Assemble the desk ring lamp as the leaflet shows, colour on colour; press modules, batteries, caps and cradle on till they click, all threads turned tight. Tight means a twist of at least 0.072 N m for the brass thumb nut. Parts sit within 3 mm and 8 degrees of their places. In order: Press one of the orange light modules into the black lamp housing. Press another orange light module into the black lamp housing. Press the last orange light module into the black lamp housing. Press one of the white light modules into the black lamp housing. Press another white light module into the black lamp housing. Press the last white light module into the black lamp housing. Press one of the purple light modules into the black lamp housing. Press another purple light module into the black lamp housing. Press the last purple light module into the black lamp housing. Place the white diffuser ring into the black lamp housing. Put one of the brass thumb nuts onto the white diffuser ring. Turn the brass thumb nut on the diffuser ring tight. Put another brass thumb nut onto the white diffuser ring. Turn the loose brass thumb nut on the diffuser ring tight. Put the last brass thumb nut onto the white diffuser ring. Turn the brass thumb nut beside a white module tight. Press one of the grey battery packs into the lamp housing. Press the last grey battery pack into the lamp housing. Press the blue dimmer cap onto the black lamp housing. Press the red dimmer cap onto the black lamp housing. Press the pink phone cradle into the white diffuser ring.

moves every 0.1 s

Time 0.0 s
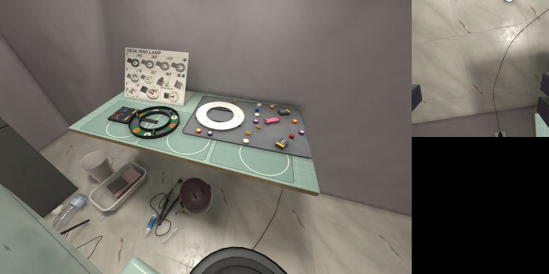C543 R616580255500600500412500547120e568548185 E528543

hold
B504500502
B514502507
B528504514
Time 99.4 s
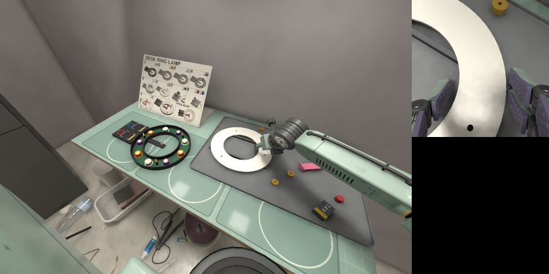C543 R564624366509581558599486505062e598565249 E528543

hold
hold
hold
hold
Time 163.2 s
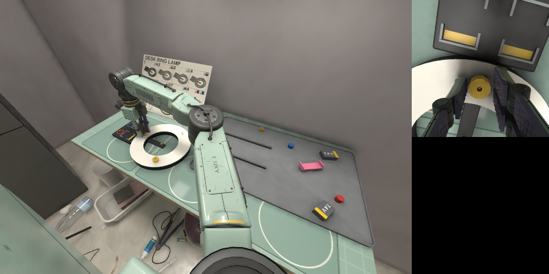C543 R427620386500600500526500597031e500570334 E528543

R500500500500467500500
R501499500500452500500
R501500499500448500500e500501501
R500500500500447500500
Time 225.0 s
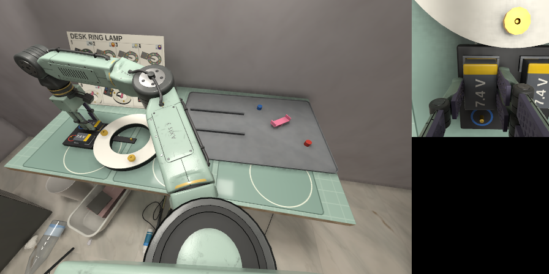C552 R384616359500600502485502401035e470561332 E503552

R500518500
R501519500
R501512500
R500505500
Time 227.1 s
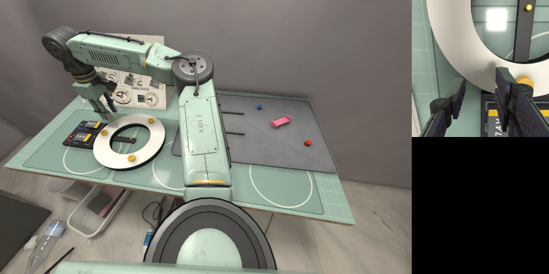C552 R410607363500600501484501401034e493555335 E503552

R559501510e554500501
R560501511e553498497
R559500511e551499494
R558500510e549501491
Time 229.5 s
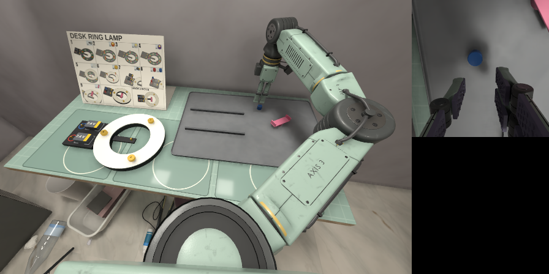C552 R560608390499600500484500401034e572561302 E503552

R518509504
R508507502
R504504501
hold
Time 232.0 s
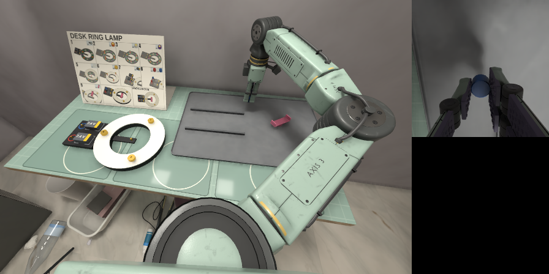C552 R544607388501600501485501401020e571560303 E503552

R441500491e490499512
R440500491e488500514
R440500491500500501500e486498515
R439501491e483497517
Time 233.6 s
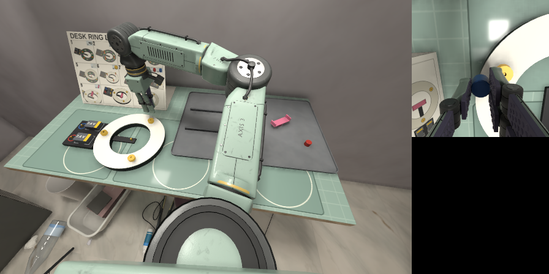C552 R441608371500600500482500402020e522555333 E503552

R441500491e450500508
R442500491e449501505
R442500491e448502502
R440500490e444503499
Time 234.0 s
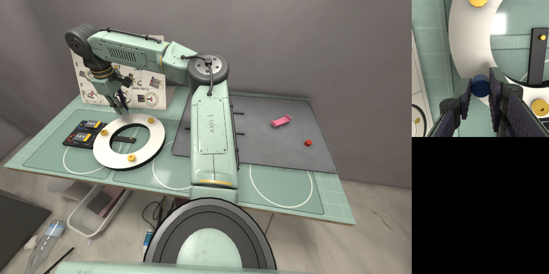C552 R415607367501600499481499402020e499555336 E503552

R439501491e443503494
R440501491501501501500e442503490
R441500491e441503485
R445500492
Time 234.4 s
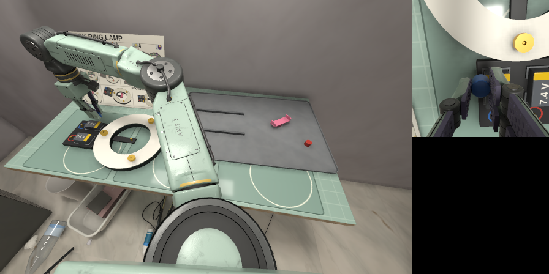C552 R389608363501600499480499402020e473557331 E503552

R449500493
R461501495
R476501497
R487500499
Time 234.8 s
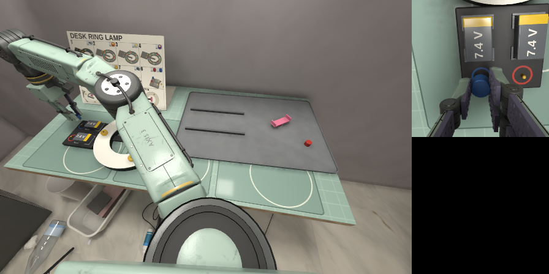C552 R372608360500600499480499402020e453559322 E503552

R495500501
R498500501
hold
hold
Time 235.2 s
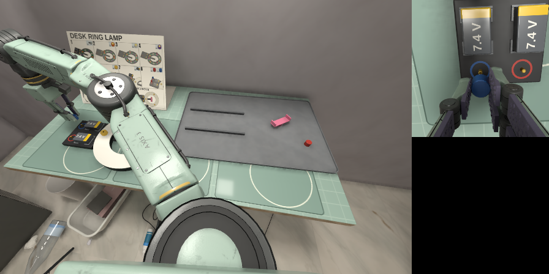C552 R370608360500600500480500402020e451560321 E503552

hold
R501509500
R500517501
R500520501
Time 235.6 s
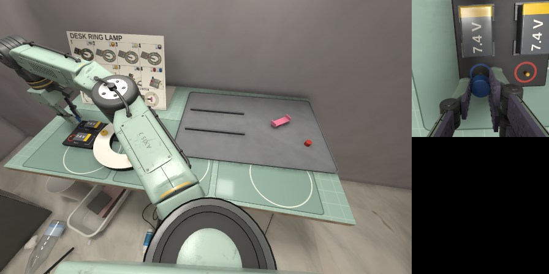C552 R370612360500600500480500402020e451561322 E503552

R500517500
R500513500e503503502
R500511500
R500510500
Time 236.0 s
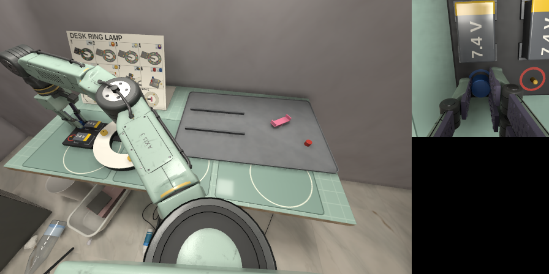C552 R370618360500600500480500402020e452564323 E503552

R500510500
hold
hold
R500502500
R500498500
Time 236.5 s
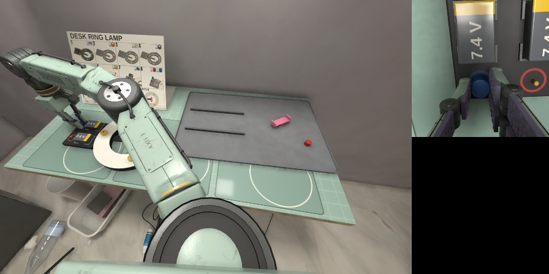C552 R370618360500600500480500402020e452564323 E503552

R500497500
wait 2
R500498500
R500499500500500500510
R500500500500500500509
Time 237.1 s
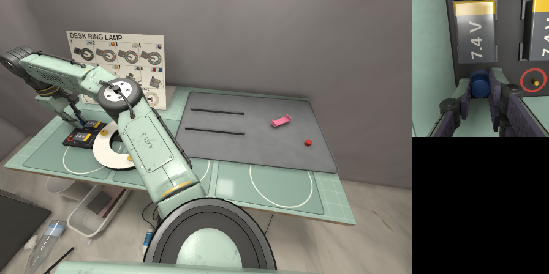C552 R370618360500600500480500402020e453564323 E503552

hold
hold
R500498500
R503489500
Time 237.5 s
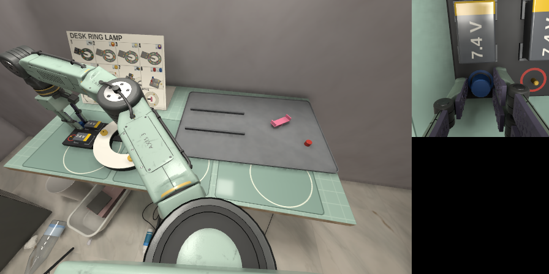C552 R370618360500600500480500402029e453564323 E503552

R508478499
R525474498e531482514
R543477496500500500505e552480523
R556487496e566484524
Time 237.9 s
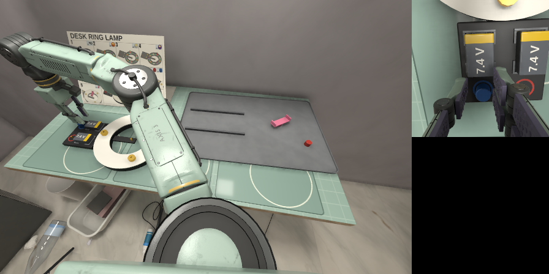C552 R381608359500600501480501402029e465558329 E503552

R561496494
R562500494
R563501494e565497509
R563501494e564496503
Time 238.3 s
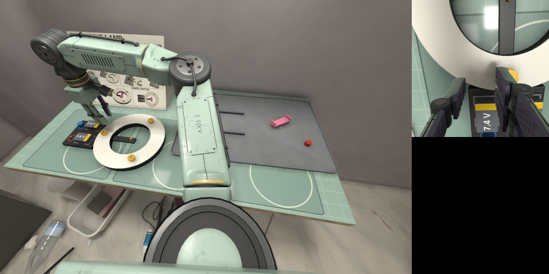C552 R407607357499600501480501402034e495555335 E503552

R563500494e561496498
R564500494e561496493
R562500494e559498489
R564500494e559501485
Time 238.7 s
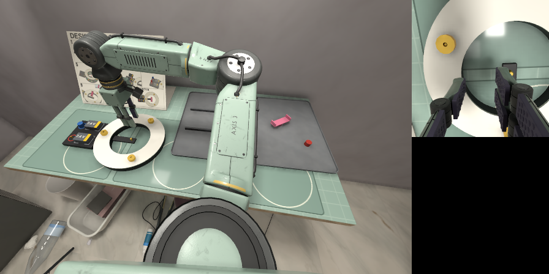C552 R434607354499600501480501402034e522553333 E503552

R564500494e558502481
R564501494e556503477
R562500494e553504474
R561501494e549505471
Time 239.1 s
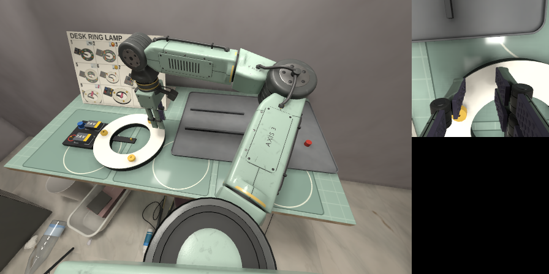C552 R461607352499600501480501402034e547554323 E503552

R562501494e547506467
R563500494e546508463
R564500495e543508460
R561500495e538508459
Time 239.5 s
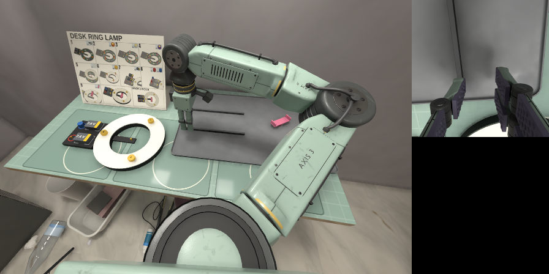C552 R488607349499600501480500402034e567558307 E503552

R562500494e535510457
R561500494e531509456
R561501494e526509457
R562501494e522503455
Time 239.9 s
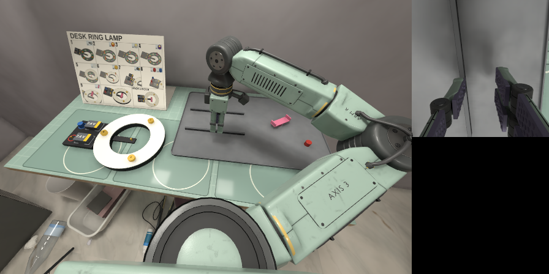C552 R514607347499600500480500402034e581562287 E503552

R563500494e518492451
R563500494e514493454
R563500494e511502461
R563500494e509507465
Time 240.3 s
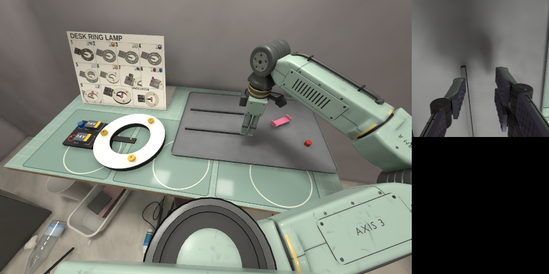C552 R541607344499600500480500402034e588561268 E503552

R563500494e507507468
R560500494e503494471
R562500495e501489473
R562500495e500493481
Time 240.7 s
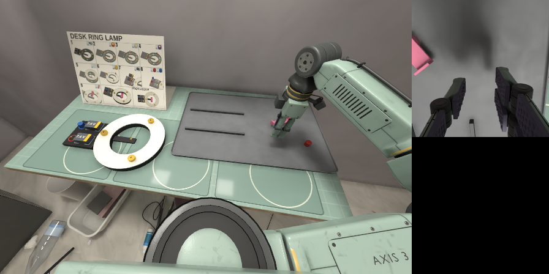C552 R568607342499600500480500402034e590561255 E503552

R562501494e501501485
R558501494e501504490
R553504495e501505494
R537508497
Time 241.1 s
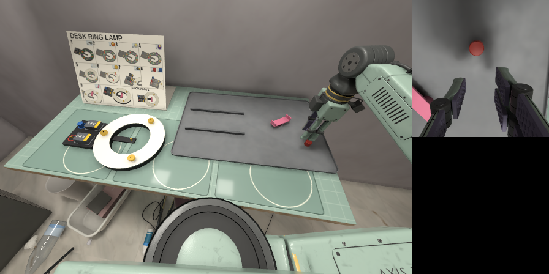C552 R594608339499600500480500402034e590562250 E503552

R521510499
R510508500
R504504500
hold
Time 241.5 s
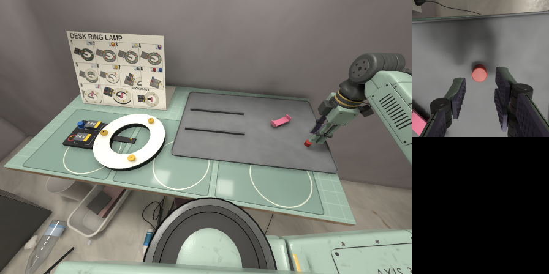C552 R600611338499600500480500402034e591564250 E503552

hold
hold
R500511501
R500521502
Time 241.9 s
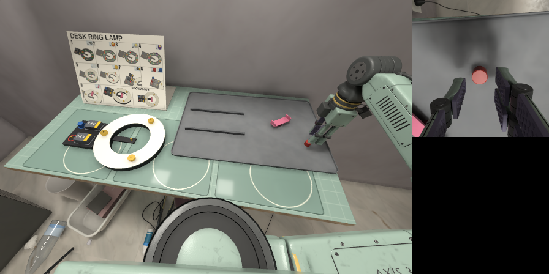C552 R600614339500600500480500402034e591565250 E503552

R500525502
R500519501500500500476e501508500
R500511499e500501497
Re500500498
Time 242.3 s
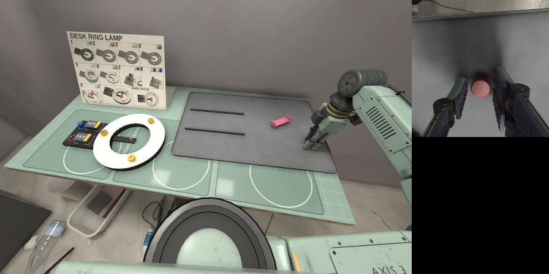C552 R600621339500600500480500402026e591569250 E503552

R500500500
hold
hold
hold
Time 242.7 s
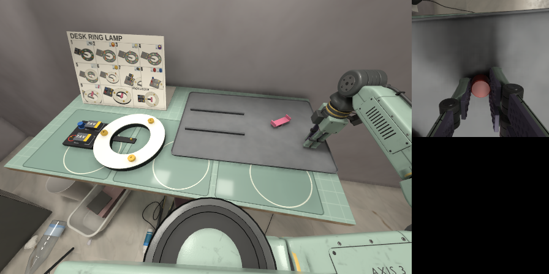C552 R600621339500600500480500402020e591569249 E503552

hold
R499498500
R498488500
R494477500
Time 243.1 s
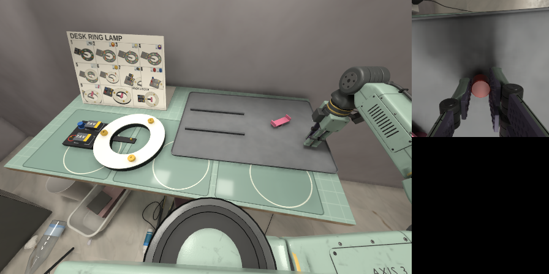C552 R599618339500600500480500402020e591568249 E503552

R480470501e498484502
R463469501e497481502
R449480501e497485504
R441492502e498491507
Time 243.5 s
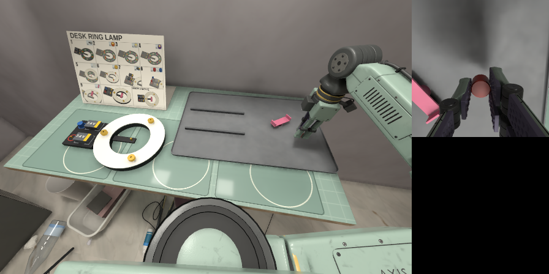C552 R582607339501600500480500402020e590561250 E503552

R437499502e499495510
R438500501e499497514
R438501502e498495518
R437501502e496493523
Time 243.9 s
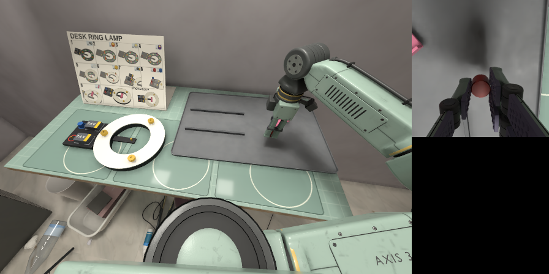C552 R555607340501600500480500402020e589559256 E503552

R436500502e494492529
R436500502e493491531
R436500502e490490536
R438500502e487490538
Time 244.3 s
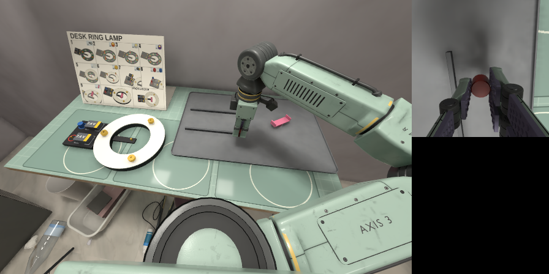C552 R527607341501600500480500402020e586554270 E503552

R438500502e483489541
R437500502e480489543
R436500502e476489545
R438500502e471489545
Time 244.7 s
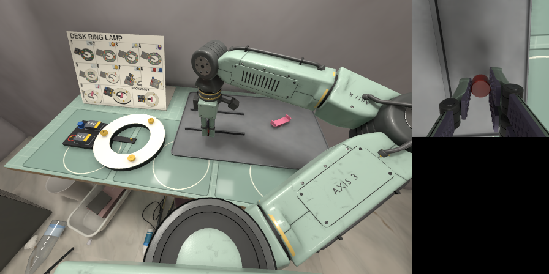C552 R500607341501600500480500402020e577549289 E503552

R438500502e468496547
R437500502e464508551
R438501502
R437501502
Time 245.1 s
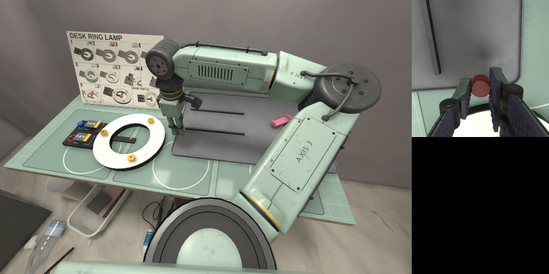C552 R473607342500600499480499402020e561549310 E503552

R436500502e449493538
R437500502e448495533
R437499502e446510534
R438500502
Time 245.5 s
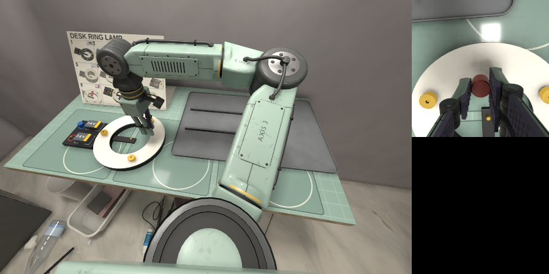C552 R445607343500600499480499402020e537549326 E503552

R438501502
R438500501
R438500502e440499511
R437500502e439498506
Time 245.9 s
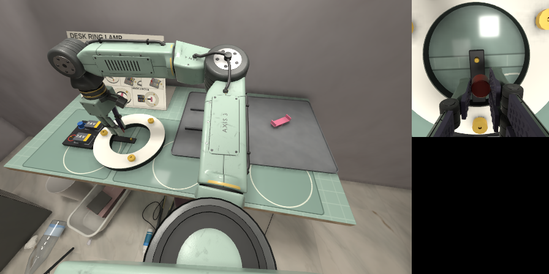C552 R419608343501600499480499402020e511551334 E503552

R437500503e439501502
R438500503e440503498
R437500503e438506494
R437500502e437507489
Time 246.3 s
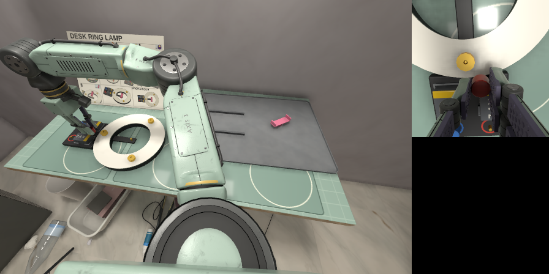C552 R391608344501600499480499402020e484552333 E503552

R441501502e440507484
R447500503e445506480
R460499503
R472500502
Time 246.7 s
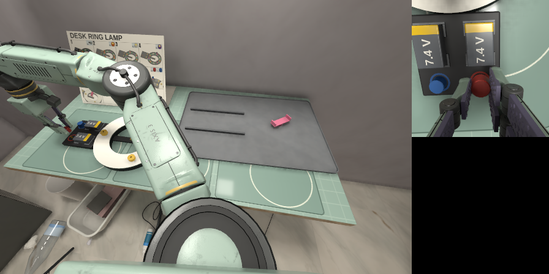C552 R371607344501600499480499402020e459555325 E503552

R487500503
R494500503
hold
hold
hold
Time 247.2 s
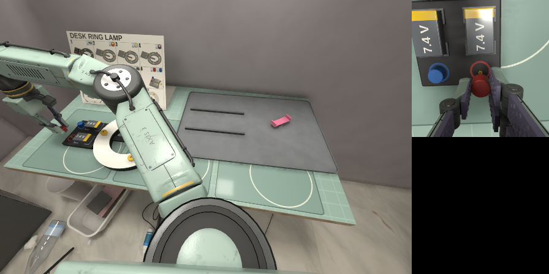C552 R368607344500600500480500402020e455556323 E503552

hold
R500509500
R500518500
R500520500
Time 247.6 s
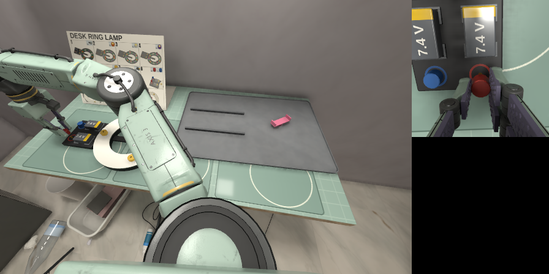C552 R368612344500600500480500402020e456558324 E503552

R500516500
R500513500
R500512500
R500511500e501501501
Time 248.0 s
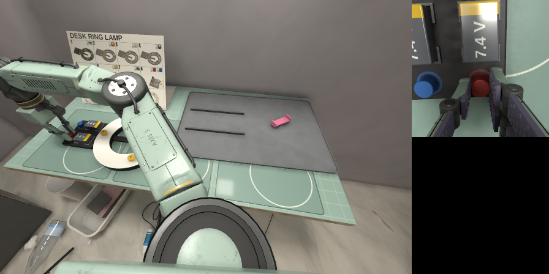C552 R368618344500600500480500402020e456561325 E503552

R500510500
R500508500
hold
R500503500
R500499500
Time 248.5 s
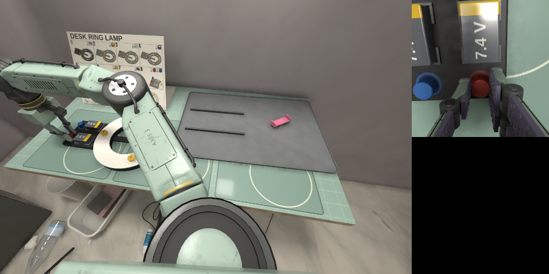C552 R368618345499600500480500402020e456561325 E503552

R500498500
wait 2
R499499500
R499500500500500500510
R500500500500500500509
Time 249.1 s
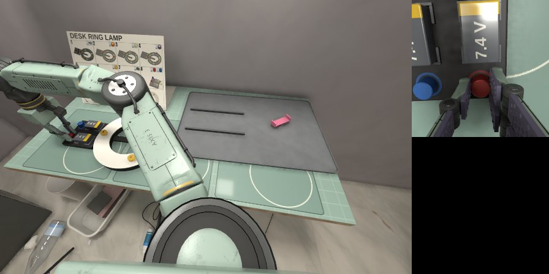C552 R368618344500600500480500402022e456561325 E503552

hold
hold
R500498500
R502489500
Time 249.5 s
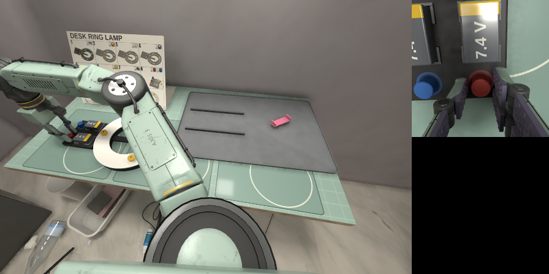C552 R368617344500600500480500402029e456561325 E503552

R508479500
R524475502500498500500
R541478505500496500511e542482516
R553487507500495500500e555485519
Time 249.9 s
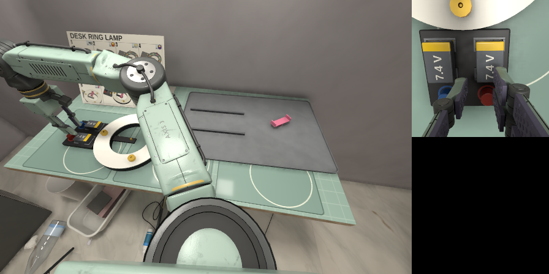C552 R381608346499600500484500401031e467555328 E503552

R558496506500495499500e559490516
R560500506499495499500e560495513
R562500506499495499500e561497509
R560500506499494500500e558499505
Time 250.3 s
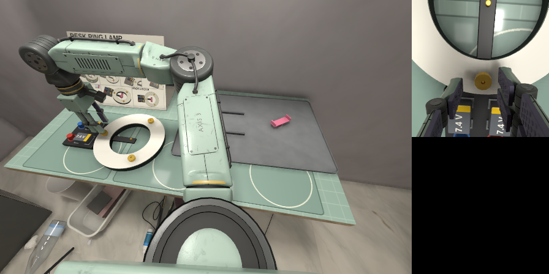C552 R407607348500600501491501400040e493552334 E503552

R562500506499494499500e560499500
R561501506499495499500e557500496
R562501506499495499500e558500492
R560500506499495499500e555502489
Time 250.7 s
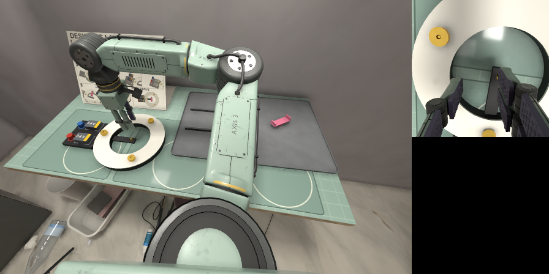C552 R433607351499600501499500400040e519551333 E503552

R561500506499494499500e553504486
R562501506499494500500e554506482
R560501506500495500500e551506479
R560500507500495499500e548506476
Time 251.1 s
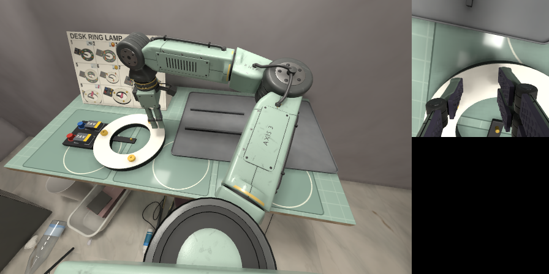C552 R459607353499600501508501400040e542554325 E503552

R561500506499495499500e546507473
R562501506499495499500e543508471
R560501506500494499500e539508470
R560500506500494499500e536508469
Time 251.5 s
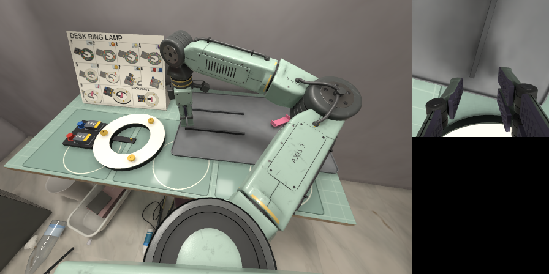C552 R486607356500600500516500401040e561557313 E503552

R561500506500495500500e532507468
R559500506500495500500e529508468
R560500506500495499500e525508469
R559500506500495499500e521508471
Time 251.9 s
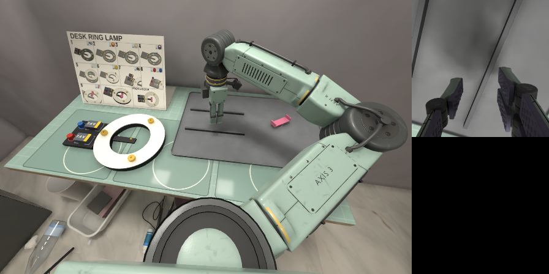C552 R512607359500600500524500403040e575561298 E503552

R561500507500495499500e520508470
R559500506500495499500e516505473
R561500506500495499500e513492471
R560500506500495499500e510489474
